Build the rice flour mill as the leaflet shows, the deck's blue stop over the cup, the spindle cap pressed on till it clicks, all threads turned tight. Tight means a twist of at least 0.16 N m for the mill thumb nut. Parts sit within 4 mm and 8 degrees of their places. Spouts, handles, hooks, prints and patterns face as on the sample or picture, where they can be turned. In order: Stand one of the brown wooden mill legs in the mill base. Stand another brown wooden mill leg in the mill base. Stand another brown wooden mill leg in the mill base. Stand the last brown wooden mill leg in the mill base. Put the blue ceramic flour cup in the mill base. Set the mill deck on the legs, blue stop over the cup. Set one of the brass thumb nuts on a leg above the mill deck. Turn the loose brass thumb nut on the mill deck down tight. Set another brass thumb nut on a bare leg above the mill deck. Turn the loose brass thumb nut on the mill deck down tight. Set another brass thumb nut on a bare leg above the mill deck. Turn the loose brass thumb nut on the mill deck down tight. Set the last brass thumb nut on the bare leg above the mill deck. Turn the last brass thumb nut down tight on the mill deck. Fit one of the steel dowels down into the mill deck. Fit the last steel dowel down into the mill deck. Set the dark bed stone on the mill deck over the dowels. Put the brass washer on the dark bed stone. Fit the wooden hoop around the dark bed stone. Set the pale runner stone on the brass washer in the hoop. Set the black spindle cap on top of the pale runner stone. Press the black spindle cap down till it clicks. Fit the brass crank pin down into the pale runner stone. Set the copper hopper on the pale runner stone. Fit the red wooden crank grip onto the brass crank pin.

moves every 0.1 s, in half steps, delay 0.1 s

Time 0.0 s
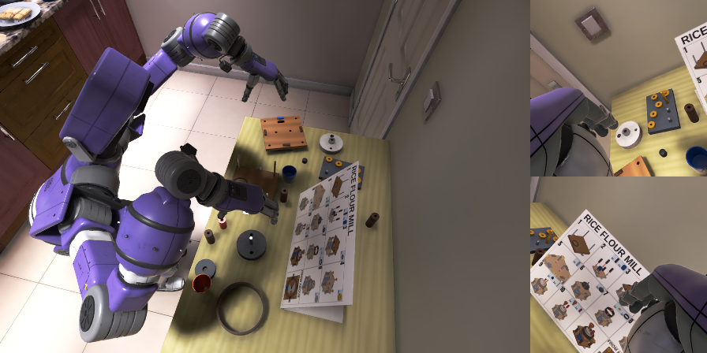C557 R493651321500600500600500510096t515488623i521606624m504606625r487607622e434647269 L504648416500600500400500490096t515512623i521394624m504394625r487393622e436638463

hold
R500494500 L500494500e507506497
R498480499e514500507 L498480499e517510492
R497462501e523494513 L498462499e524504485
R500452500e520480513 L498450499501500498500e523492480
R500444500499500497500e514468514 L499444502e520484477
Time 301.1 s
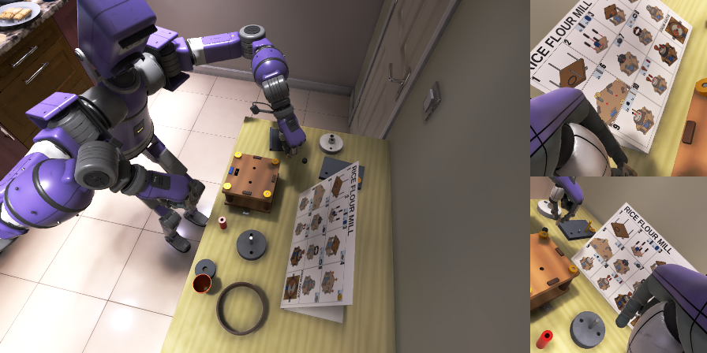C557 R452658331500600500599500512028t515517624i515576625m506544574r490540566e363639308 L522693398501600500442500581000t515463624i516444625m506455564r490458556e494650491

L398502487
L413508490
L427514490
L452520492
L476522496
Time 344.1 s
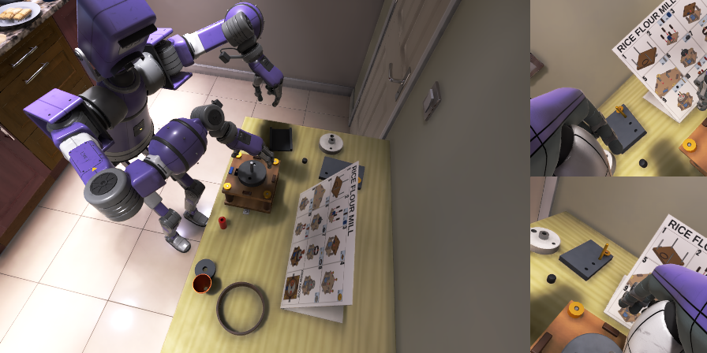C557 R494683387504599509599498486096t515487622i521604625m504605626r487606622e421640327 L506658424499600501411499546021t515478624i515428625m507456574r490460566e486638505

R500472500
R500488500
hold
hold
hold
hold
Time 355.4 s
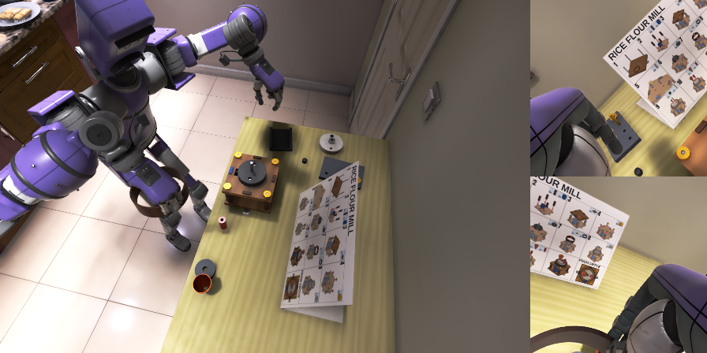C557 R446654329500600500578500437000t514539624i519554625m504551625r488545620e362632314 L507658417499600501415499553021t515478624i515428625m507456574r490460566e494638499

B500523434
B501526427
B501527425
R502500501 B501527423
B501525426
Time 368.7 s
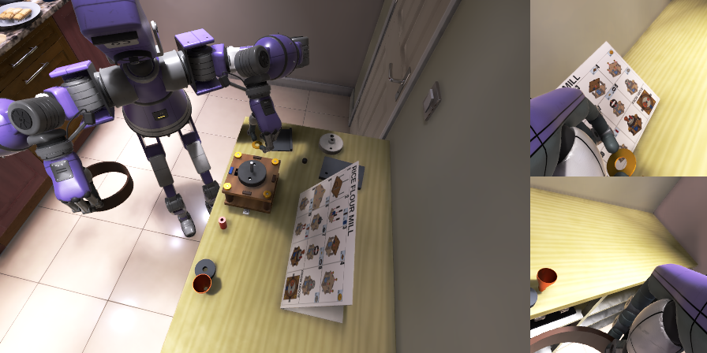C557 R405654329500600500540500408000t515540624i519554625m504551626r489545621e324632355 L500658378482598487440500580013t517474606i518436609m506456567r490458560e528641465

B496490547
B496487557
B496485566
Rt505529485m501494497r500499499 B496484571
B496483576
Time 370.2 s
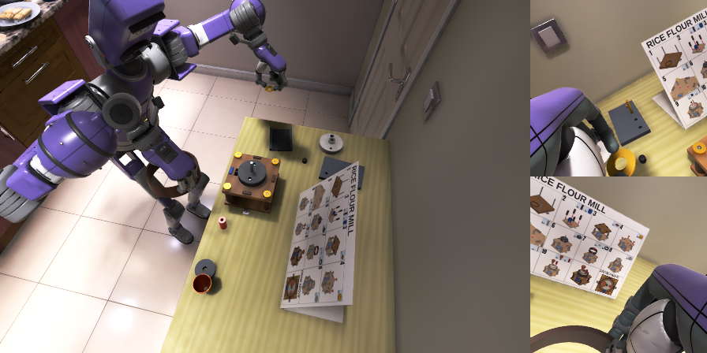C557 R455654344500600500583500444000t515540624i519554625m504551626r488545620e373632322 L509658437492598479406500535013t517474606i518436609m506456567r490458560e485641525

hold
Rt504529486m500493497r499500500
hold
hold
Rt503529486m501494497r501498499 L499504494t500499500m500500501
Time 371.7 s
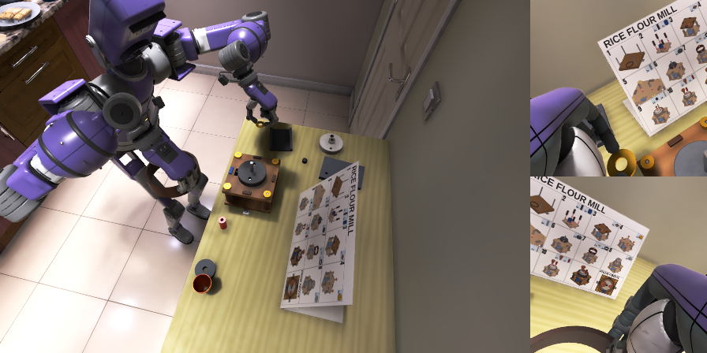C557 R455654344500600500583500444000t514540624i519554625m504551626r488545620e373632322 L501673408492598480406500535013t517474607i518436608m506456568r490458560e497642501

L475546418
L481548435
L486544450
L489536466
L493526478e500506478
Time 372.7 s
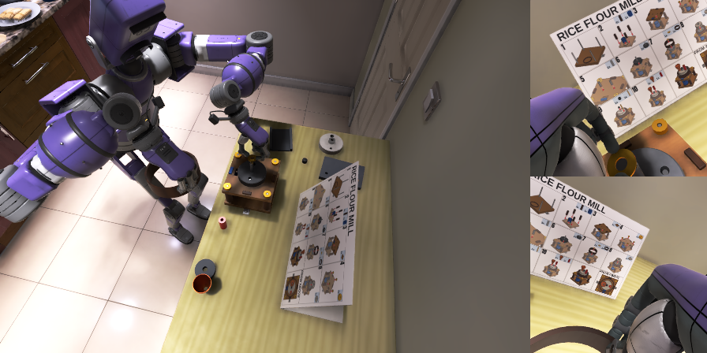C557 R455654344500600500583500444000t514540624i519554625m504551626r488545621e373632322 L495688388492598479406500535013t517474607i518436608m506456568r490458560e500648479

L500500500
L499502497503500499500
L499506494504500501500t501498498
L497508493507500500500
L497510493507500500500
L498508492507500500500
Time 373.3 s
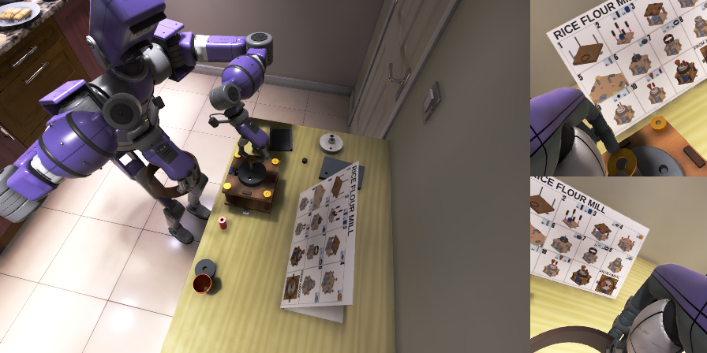C557 R455654344500600500583500444000t514540624i519554625m504551626r488545621e373632322 L494690387492598484406499535013t518474607i518436609m506456568r490458560e500648475

L500510493507500500500
L498510496
L498512499
L500512500
L500512500
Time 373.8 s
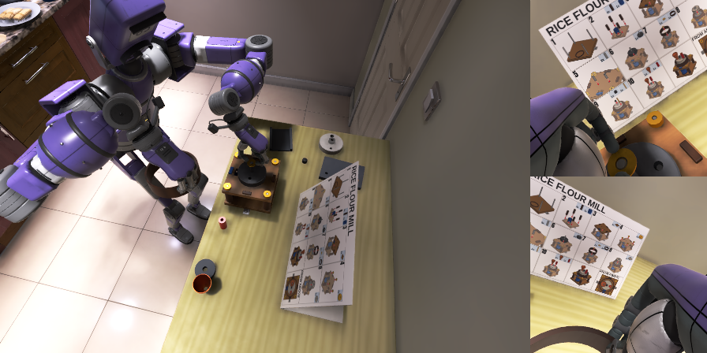C557 R455654344500600500583500444000t514540624i519554625m504551626r488545621e373632322 L494692386492599487406497535013t518474607i518436609m506456568r490458560e499649473

hold
hold
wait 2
L502508501
L502516501
L500528500
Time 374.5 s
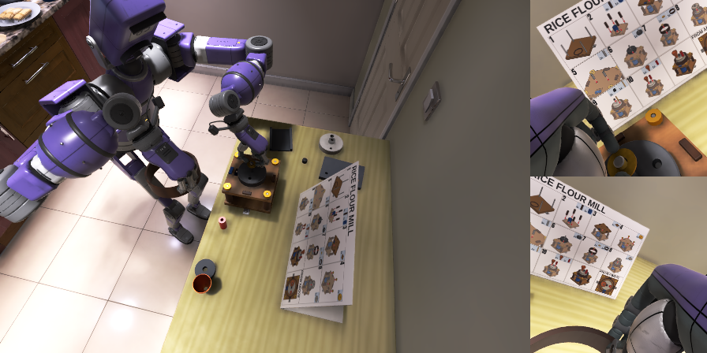C557 R455654344500600500583500444000t514540624i519554625m504551626r488545621e373632322 L494694386492599487406497535013t518474607i518436609m506456568r490458560e499650473

L500536500
L500536500
L500530500
L500522500
L500512500
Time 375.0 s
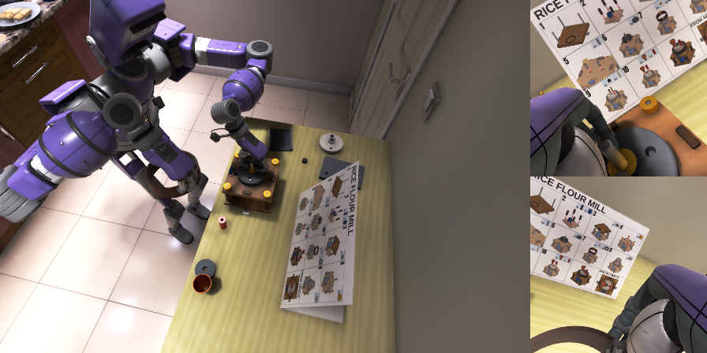C557 R455654344500600500583500444000t514540624i519554625m504551626r488545621e373632322 L494703386492599487406497535013t518474607i518436609m506456568r490458560e499655473

L500504500
Lt499499499i500504498
hold
hold
Lt500499499i500502499
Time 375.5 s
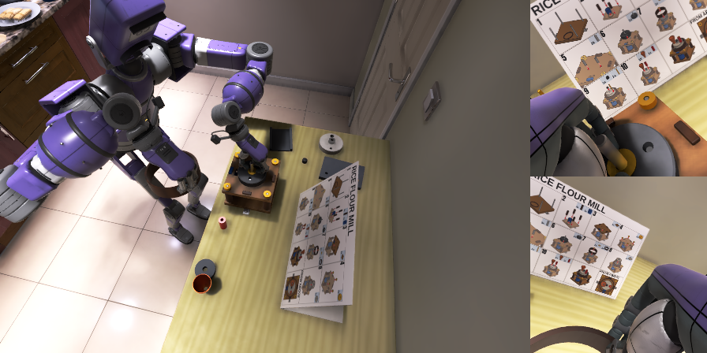C557 R455654344500600500583500444000t514540624i519554625m504551626r488545621e373632322 L494704386492599487406497535013t517474607i517436608m506456568r490458560e499656474

Lt501500500i500500501
Lt500501500i500499500
Lt500502500i500498500
Lt500503500i500497500
Lt500503500i500496500
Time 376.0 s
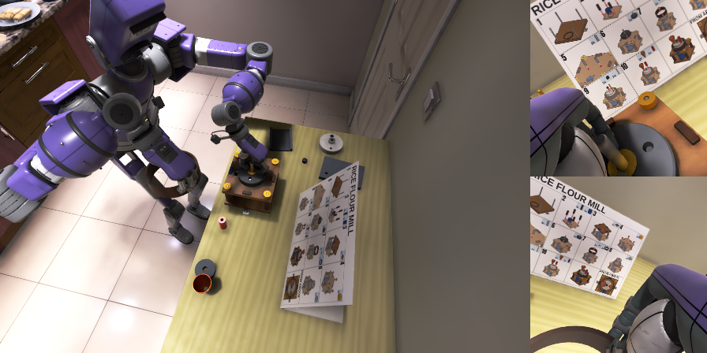C557 R455654344500600500583500444000t514540624i519554625m504551626r488545621e373632322 L494704386492599487406497535015t517476607i518435608m506456568r490458560e499656474

Lt499504500i499492500m500500502r500501502
Lt499501499i499492499m500500504r500501504
Li499494499m500500505r500501504
Li500498500r500500503
Li500502500m500500502r500500502
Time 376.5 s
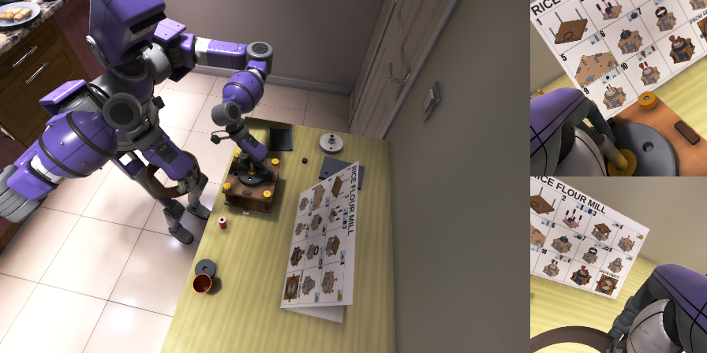C557 R455654344500600500583500444000t514540624i519554625m504551626r488545621e373632322 L494704386492599487406497535023t517479606i517426607m506456572r490459564e499656474

hold
Lm500500501
Lr500500501
hold
L500494500e499488497
L500482500
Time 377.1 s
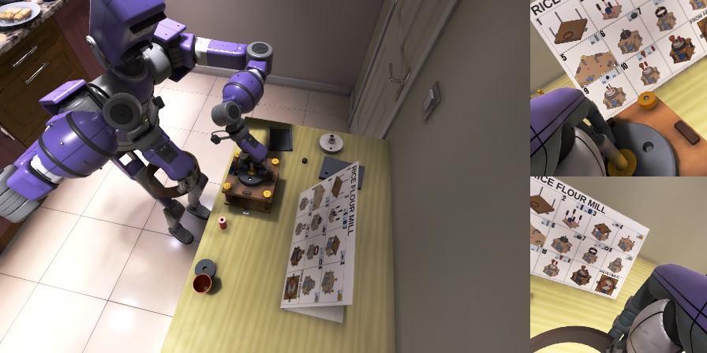C557 R455654344500600500583500444000t514540624i519554625m504551626r488545621e373632322 L494704386492599487406497535021t517478606i517427607m506456574r490459566e499656474

L499464502
L501448506
R507502504 L506432516503502499500
R517506511500498500500 L510422536504504498500
R533512522500496500500 L514426555507504497500e499456548
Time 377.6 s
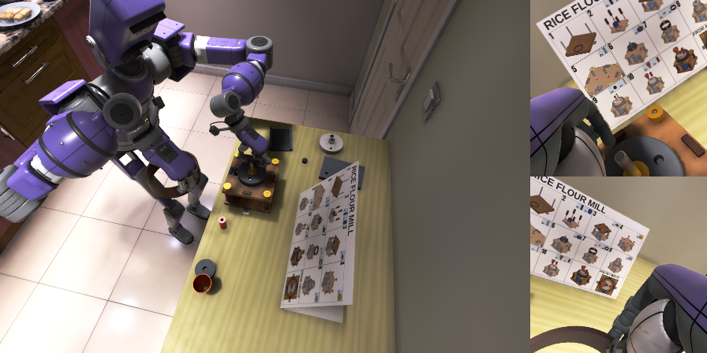C557 R456654345500600500583500444000t514540624i519554625m504551626r488545621e375632322 L495691389493599488407498536021t517478606i517427607m506456574r490459566e500647477

R548518532500494500500 L521436569507504497500e497462565
R565524543500492500500t503528487r500498499 L524444579507506497500e492468577
R581530552500490500500 L524446583505506496500
R589534557500490500500 L525450582505506496500
R593538559500490500500 L524452583507506497500
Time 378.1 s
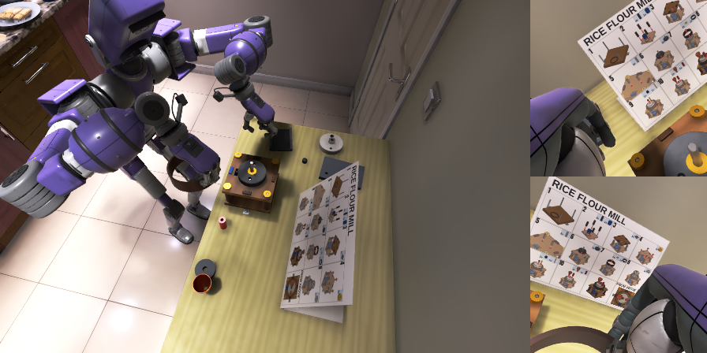C557 R470659353500600500586500449000t514540624i519554625m504551626r488545620e388630324 L500676406496600492408499539021t517478606i517427607m506456574r490459566e498640492

R593534559501490498500 L524448583508506496500
R588532559501490498500e583500538 L523450580508506496500
R589534557500490500500 L520454574507506497500e473488562
R589536557498488499500 L519458565506504499500
R581548552499488497500 L516466552504502498500
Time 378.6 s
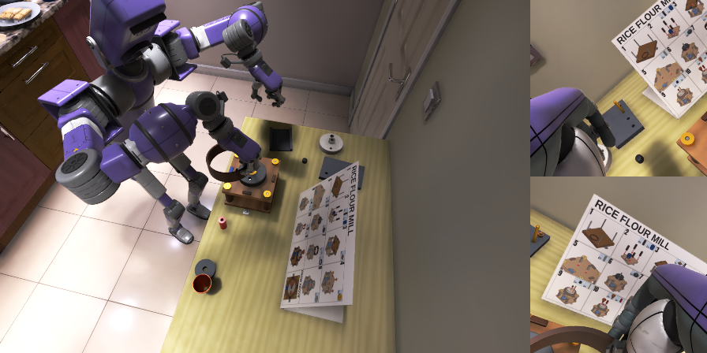C557 R497670371499600500591501458000t514540624i519554625m504551625r487545620e416631336 L507661430499600499411500545021t517478606i517427607m506456574r490459566e491637514

R564574541501490498500 L510480536503502499500
R543584526501492498500 L506488521
R519580511 L503494507
R506570502 L500498500501500498500
R500548500
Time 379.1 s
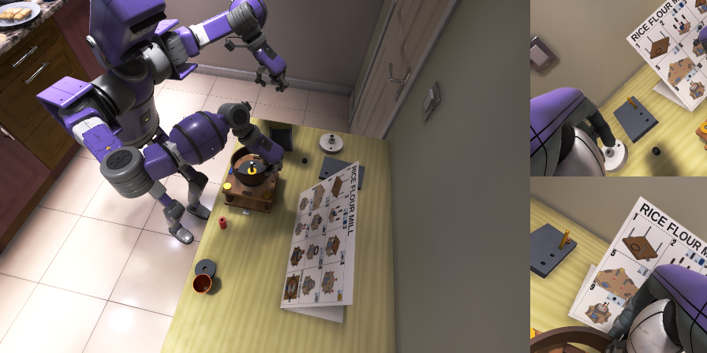C557 R509689379500600500594500465000t514540624i519554625m504551625r487545620e425643341 L509657437500600500411500546021t517478606i517427607m506456574r490459566e489637518

R498530499500498500500
hold
R500502500500500500500
hold
hold
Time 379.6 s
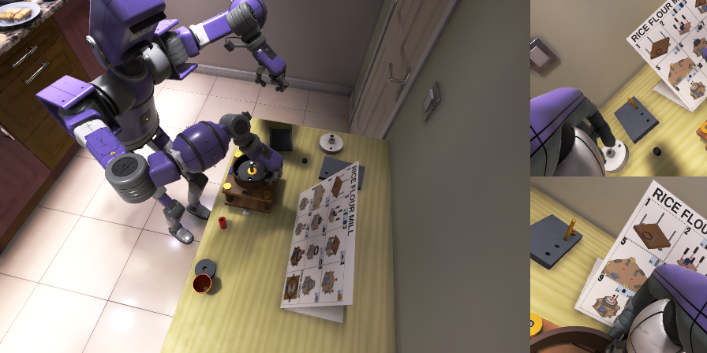C557 R509694378500600500594500466000t514540624i519554625m504551625r487545620e425645340 L509657436500600500411500546021t517478606i517427607m506456574r490459566e489637518

R498502499504500501500
R498506496511500502500e491502492
R499510494514500504500
R499510494517500504500
R499510497514500504500
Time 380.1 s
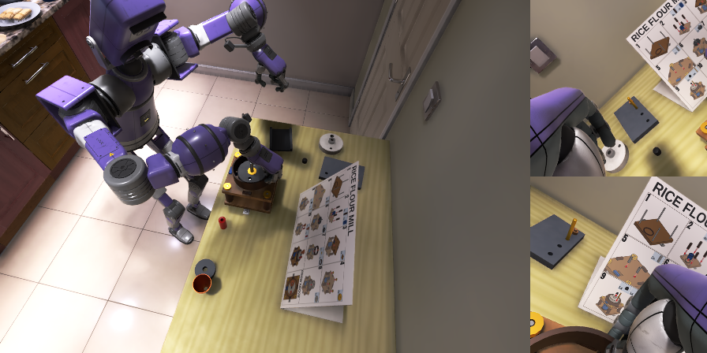C557 R509696378498600508594504466000t514540624i519554625m504551625r487545620e424646339 L509657436500600500411500546021t517478606i517427607m506456574r490459566e489637518

R499510497
R500512500
R500512500
R500512500
R500510500
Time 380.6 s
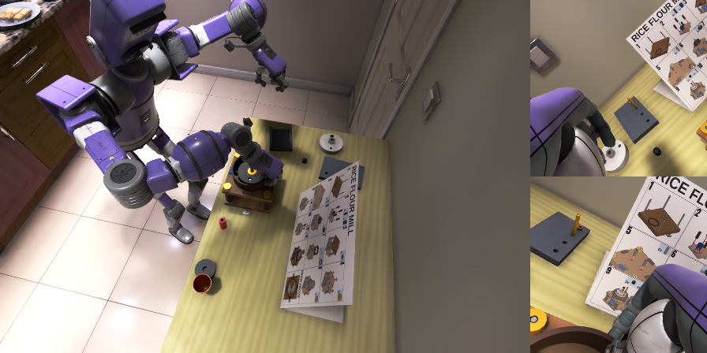C557 R508699378497599512594507466000t514540624i519554625m504551625r487545620e423648338 L509657436500600500411500546021t517478606i517427607m506456574r490459566e489637518

hold
hold
R500500500
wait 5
Rt501516494i501489496m500497499r500499500
Rt500502500i500499500m500499500r500499500
Rt500499500i499501500m500501500r500501500
Rt500499500i499501500m500502500r500502500
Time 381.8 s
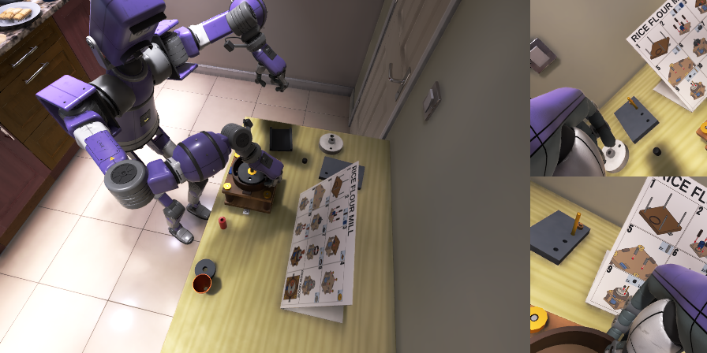C557 R509699378497599512594507466001t514538625i519555626m503552626r487545621e423649338 L509657436500600500411500546021t517478606i517427607m506456574r490459566e489637518

Rt500499499i500502499m500503499r500503500
Rt500498500i500502500m500503500r500503500
Rt500494500i500506500m500508500r500511501
Rt500495500i501504500r500510500
Rt501498500r500510500
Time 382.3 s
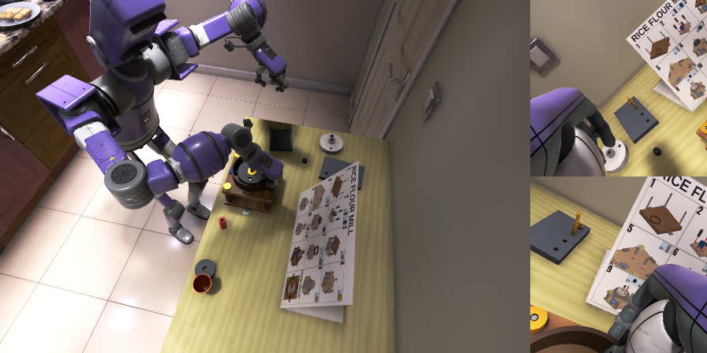C557 R509700378497599512594507466011t514534624i519560625m503560625r487555621e423649338 L509657436500600500411500546021t517478606i517427607m506456574r490459566e489637518

Rt501498500i502501500r500506501
Rr500504501
hold
Rt500498501m501500500
hold
Rt500497501
Lt500501501i500499501
Lt501509509i499488505m499497510r500500504
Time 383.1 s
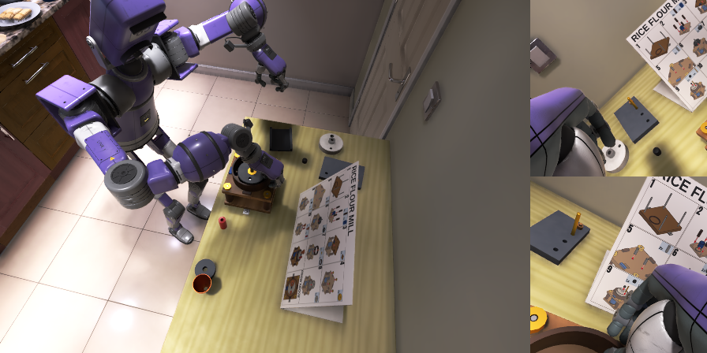C557 R509699378497599512594507466013t515533624i521561625m504561625r487561622e423649338 L509657436500600500411500546022t517478606i517427608m506456574r490459566e489637518

Lt501526515i500466507m498477533r499495523
Lt500542508i503456501m498439539r497459547
Lt496546491i505462494m499427522r494421536
Rt500496500 Lt497532486i504478493m500439499r496421511
Lt498515490i502489495m500471491r502456492
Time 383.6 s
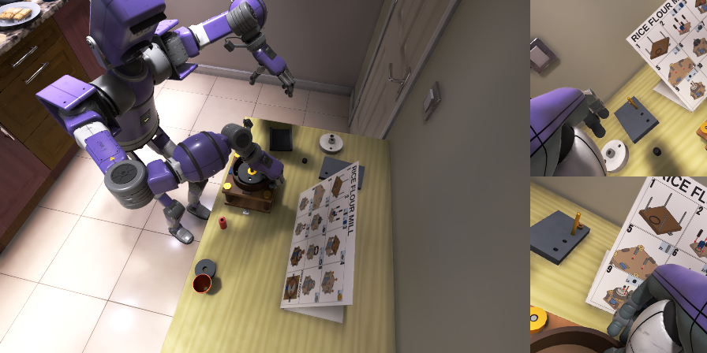C557 R509699378497599512594507466013t515533624i521561625m504561625r487561622e423649338 L509657436500600500411500546096t515529613i520375609m504381613r485388614e489637518

Lt500506495m500489495r503483492
Rt500496501 Lt501501497r502493495
R498494499 L504504501t501494505i501504504m500504505r500503504
R498482499 L513512502t500488509i500510509m500511509r500511509
R492466494t500499501 L525522502500502500500i500512509m500512509r500512509
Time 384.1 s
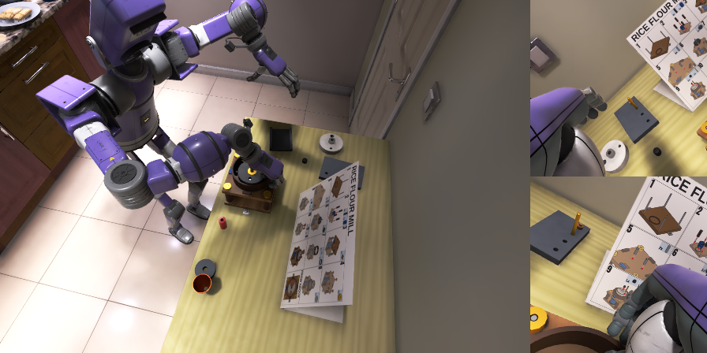C557 R508698378497599512594507466017t515530625i521561625m504561625r487561622e423648338 L510658436500600500411500546096t515530612i521375611m504375614r487376611e489638518

R479454488498500499500t500502500 L540536505499504502500t500491506i500513509m500513509r500511508
R461446476497500498500 L554548505497504501500i500505504m500505504r500505503
R441446463496500499500t500502499 L568560507497504501500t500496502i500504503m500505503r500504503
R426448453496500499500e430474458 L575566507500506500500t500497501i500504502r500502501
R421448449496500499500t500501500e421472459 L577568508500506500500t500500501e499524504
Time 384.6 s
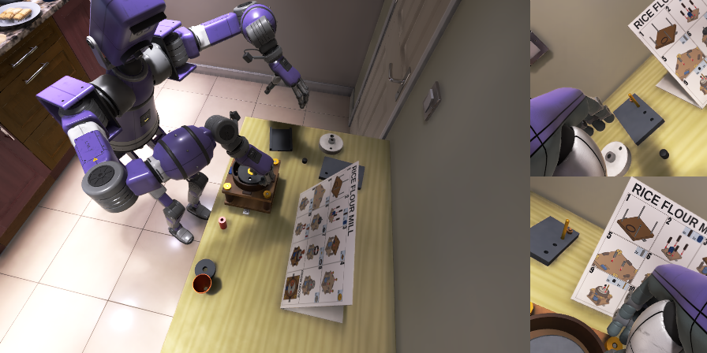C557 R499686372498600510594505466015t515532624i521561625m504561625r487561622e416643333 L523670438499600499413499549096t515520619i521386620m504387622r488387618e489643521

R419448448496500499500e418476464 L578570509497506501500t500501499i500505503m500503501
R422446451496500499500e417480469 L579566507496506499500t500502499i500500501m500500501
R420452451494500501500e418486474 L579572507497506501500t500498501m500499500
R422450451494500501500e413484478 L578568506498506499500i500499499
R421448449496500499500e411492482 L578570506498506499500
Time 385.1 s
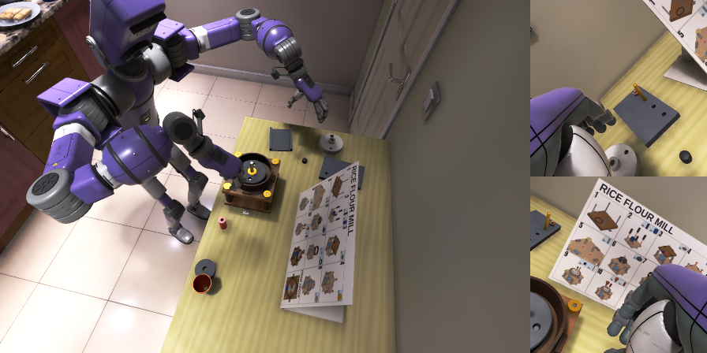C557 R477673358500600505594502465014t515533625i521561625m504561625r487561622e394638324 L544688439498600498416499554096t515519619i521389622m504388623r488388619e489650520

R419448448496500499500e416494489 L578568506498506499500
R424452452496500499500 L579568507497506501500t500499500
R436460459 L578570506497506501500
R451466469497500501500 L573564506
R465476477 L564556505498504499500
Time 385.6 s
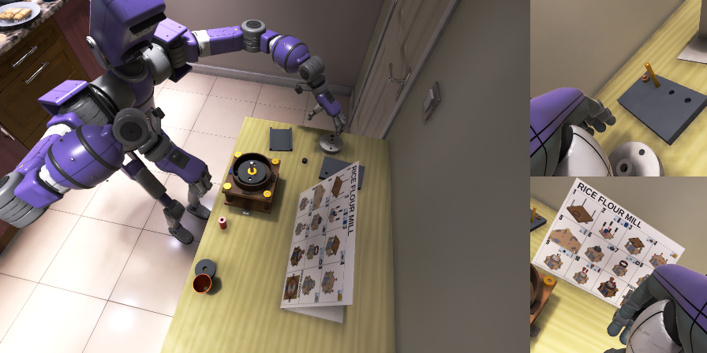C557 R458661346501600501594500465014t515533625i521561625m504561625r487561622e373637321 L564706441497600497419499559096t515517620i521389621m504388623r488388619e493657512

R478486486497500501500 L549542502498504499500
R490494493 L536530500
L522520500
L510508499
hold
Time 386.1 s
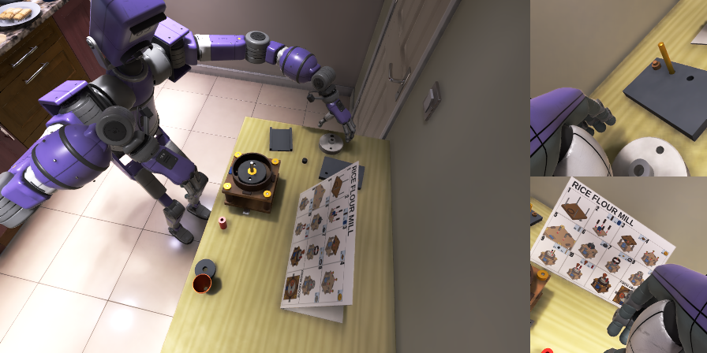C557 R454658344501600500594499465014t515533625i521561625m504561625r487561622e367637321 L575715442497600496420500560096t515517620i521389621m504388623r488388619e497662502

hold
L497508493500502500500
L495518489
L493532486
L494540487499500502500
L495544489
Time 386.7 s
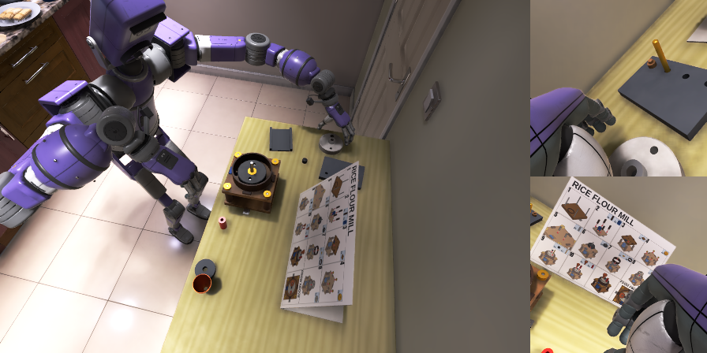C557 R454658344501600500594499465014t515533625i521561625m504561625r487561622e368637321 L573720440497600496421500561096t515517620i521389621m504388623r488388619e497665500

L499540494
L499526497
L500516500
L500506500
hold
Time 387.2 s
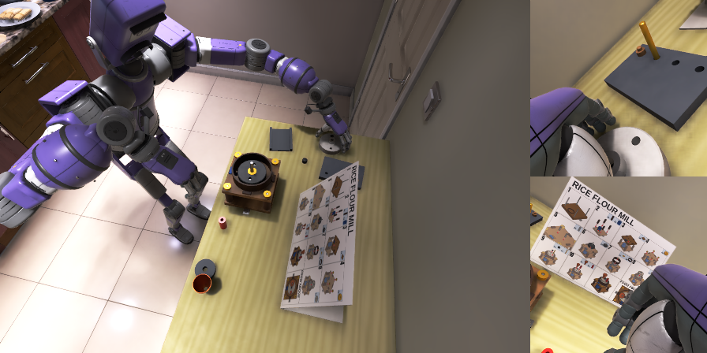C557 R454658344501600500594499465014t515533625i521561625m504561625r487561622e368637321 L573728439496600496421500561096t515517620i521389621m504388623r488388619e496668498

hold
hold
L499500502501500498500t500495503i500505503m500506503r500505503
Le501492503
Lt500495502i500506503m500506502r500505502
Lt500494502i500506502m500505500r500506501
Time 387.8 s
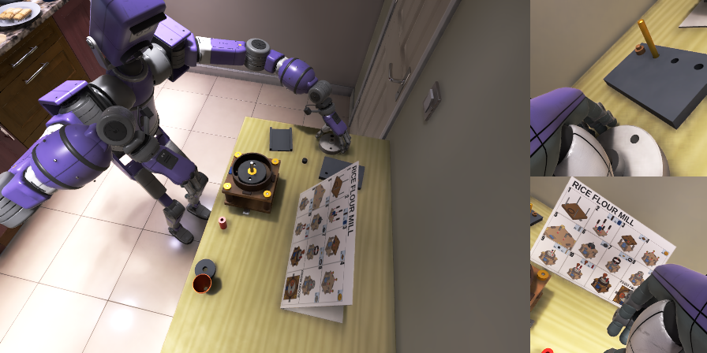C557 R454658344501600500594499465014t515533625i521561625m504561625r487561622e368637321 L573728439497600496421500561096t515514622i521392623m504392625r488392621e496667499

Lm500505500r500505500
Lt500498501i500498499m500505500r500505500
Lt500503499m500506500r500505500
Lt500486503i500511503m500505501r500505500
Lt501466504i500523505m500510501
